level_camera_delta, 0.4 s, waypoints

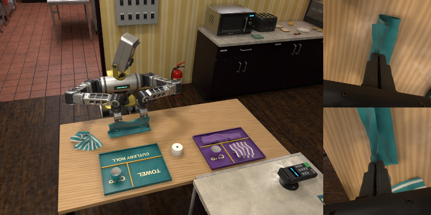R -249 1056 1293, -7 97 23, 29 24 -93, 2. L -91 1057 1345, -6 97 23, 29 23 -93, 2. Base. Camera 1178, 2 58 81, 100 -4 0

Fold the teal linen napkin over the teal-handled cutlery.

R506509480506500502501 L506509480505500502501
